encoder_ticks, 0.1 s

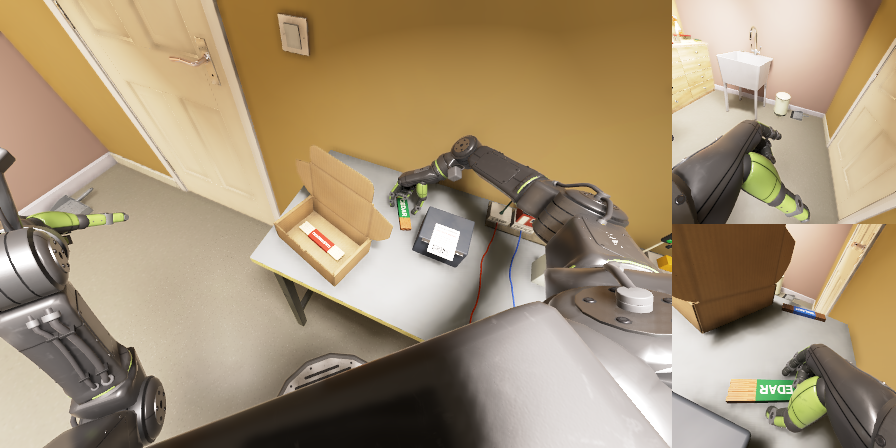R joints 45 53 -54 56 113 -68 -58, 484 -365 14, -25 24 -94, 69 73 0, 33, tips 16 13 124, 15 79 125, 6 44 74, -10 41 66, -22 39 59. L joints 21 12 -3 143 -19 -113 80, 449 293 279, 71 -18 -68, -25 -97 -1, 72, tips 15 12 123, 16 -105 124, 6 -44 74, -10 -40 66, -21 -39 60. Torso joints 456. Base. Head -18 55. Camera 89 -23 614, 54 -18 -82, -31 -95 0
2559,2652,1439,2682,3338,1273,1393,33,16,13,124,15,79,125,6,44,74,-10,41,66,-22,39,59,2288,2184,2018,3670,1837,768,2960,72,15,12,123,16,-105,124,6,-44,74,-10,-40,66,-21,-39,60,456,0,0,2048,1841,2675

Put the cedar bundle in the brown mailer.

2556,2651,1439,2680,3338,1274,1390,15,15,19,124,14,74,125,6,44,74,-10,41,65,-22,39,59,2289,2184,2018,3669,1836,767,2960,71,15,12,123,16,-106,124,6,-43,75,-10,-40,66,-21,-39,60,456,0,0,2048,1841,2675
